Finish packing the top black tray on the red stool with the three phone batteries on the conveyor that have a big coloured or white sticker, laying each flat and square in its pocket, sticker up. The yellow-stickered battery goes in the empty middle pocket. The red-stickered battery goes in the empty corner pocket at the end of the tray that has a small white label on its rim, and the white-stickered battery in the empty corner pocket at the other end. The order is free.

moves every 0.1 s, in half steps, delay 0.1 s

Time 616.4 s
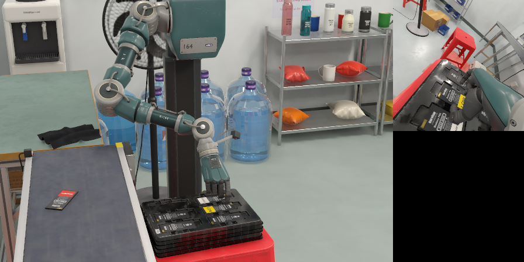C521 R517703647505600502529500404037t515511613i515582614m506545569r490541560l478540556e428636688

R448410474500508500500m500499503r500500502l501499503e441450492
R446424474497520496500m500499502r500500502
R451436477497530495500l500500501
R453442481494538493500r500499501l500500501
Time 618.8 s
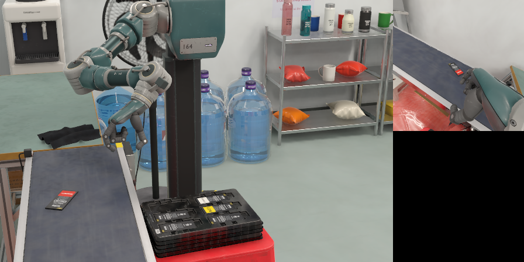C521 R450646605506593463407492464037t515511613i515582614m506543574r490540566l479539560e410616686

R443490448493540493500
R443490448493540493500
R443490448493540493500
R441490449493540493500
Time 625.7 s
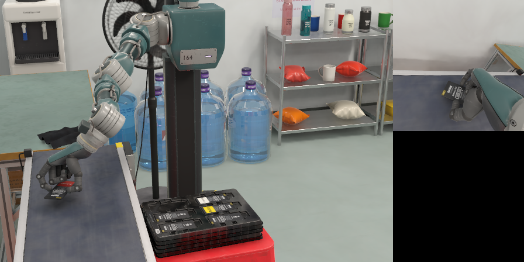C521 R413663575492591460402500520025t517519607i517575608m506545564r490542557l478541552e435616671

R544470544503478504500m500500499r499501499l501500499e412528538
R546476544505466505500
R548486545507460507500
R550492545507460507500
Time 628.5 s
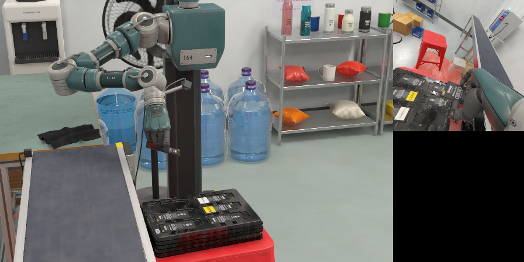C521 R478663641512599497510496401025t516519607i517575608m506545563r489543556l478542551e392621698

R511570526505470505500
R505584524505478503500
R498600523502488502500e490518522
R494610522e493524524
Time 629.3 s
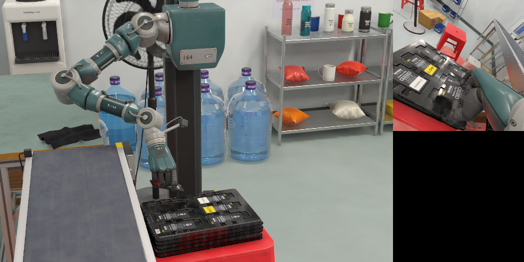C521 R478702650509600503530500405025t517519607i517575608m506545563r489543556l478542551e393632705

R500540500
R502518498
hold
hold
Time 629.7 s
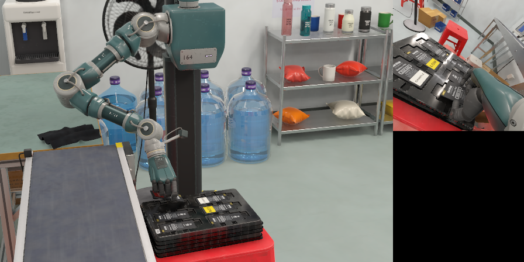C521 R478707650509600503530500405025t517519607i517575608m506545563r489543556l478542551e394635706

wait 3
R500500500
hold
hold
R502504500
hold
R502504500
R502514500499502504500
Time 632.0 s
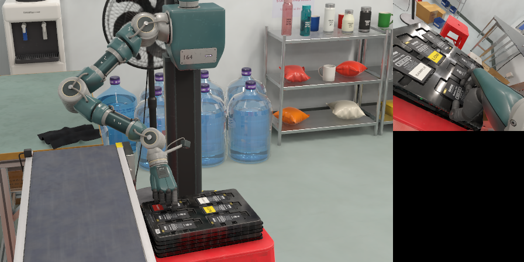C521 R478715651506600502528500404025t517519607i517575608m506545563r489543556l478542551e397639707

R500498498t499498501i500502500
R500494498t499497501i500503500
R502488498t500496503i499504502m500500501r500499501l500500501
R504470499t500494505i499506506m500499505r500498503l500500503
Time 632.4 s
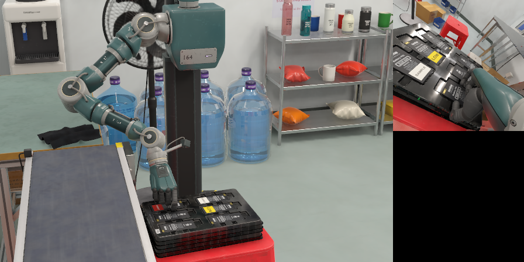C521 R477714651506600502528500404029t515517608i516577608m506545563r489543556l478542551e396639707

R505448497m500500506r501497504l500499503
R511422494m500500506r500498506l501498505e485464485
R518406490499500504500m500500506r500500504l500499503e491462477
R527396484499498506500r500500504l500500503e502466469
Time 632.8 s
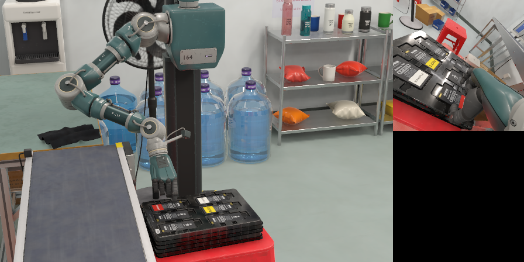C521 R478704650506600501528500404037t516512612i515583614m506544569r490540561l478540555e394635705

R533396481499498506500m500500503l500500502
R538402478499498506500t499500500r500500502
R540406478499498504500m500500501r500500502
R537424480499498504500l501500501
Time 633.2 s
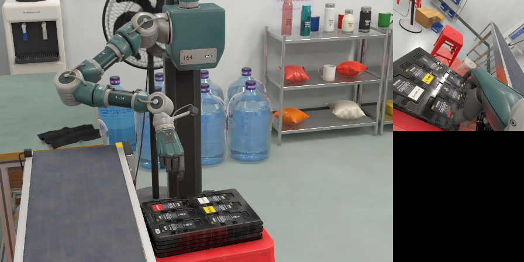C521 R484683647502600500529499404037t515512613i515583614m506544574r490540565l478540558e397630698

R529442484
R518470490
R507490493l500499501
R502502498
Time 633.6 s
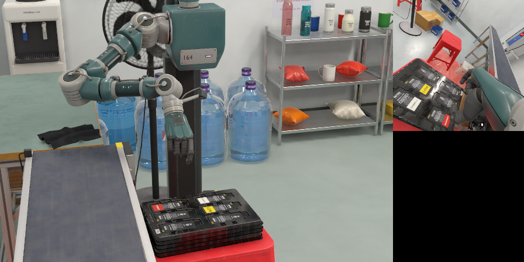C521 R490670644500600500530499405037t515512613i515583614m506544574r490540566l479540559e402628692

R502502498
hold
hold
hold
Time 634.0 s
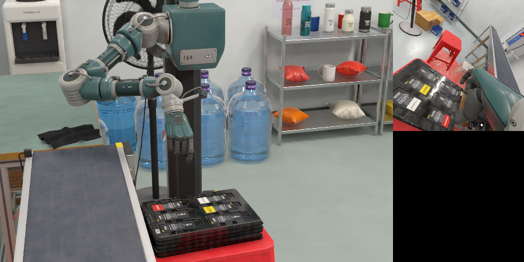C521 R490670644500600500530500405037t515512613i515583614m506544574r490540566l479539560e402628692

hold
hold
hold
hold
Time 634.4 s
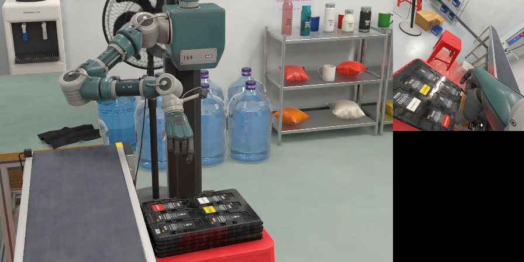C521 R490670643500600500530500405037t515512613i515583614m506544574r490540566l479539560e402628692

hold
hold
hold
hold
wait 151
done
